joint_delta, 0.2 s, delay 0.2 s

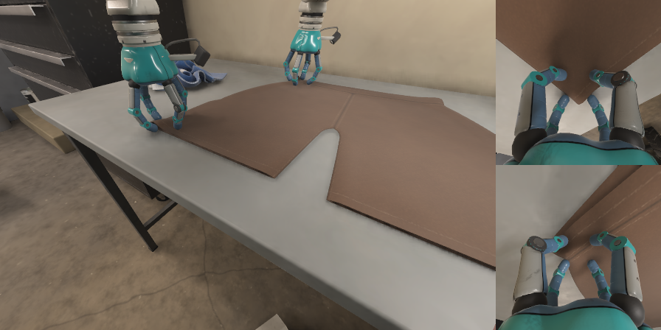R joints 73 48 -67 29 -92 80 57, 616 -481 815, 5 -1 -100, -48 88 -3, 46, tips 0 -29 123, 31 0 123, 0 30 123, -30 0 123. L joints 90 0 -77 38 -92 82 -97, 525 -61 813, 0 -1 -100, -89 -46 1, 47, tips 0 30 123, 31 0 123, 0 -30 123, -30 0 123. Torso joints 378. Base. Head -29 40. Camera 151 -41 978, 67 -37 -64, -48 -88 0

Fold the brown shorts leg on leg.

R496507501511501498504484t500508500i493500501m500491500r509500500 L500491497489498500499487t500493500i495500500m500506500r506500500 B500500500 E501500
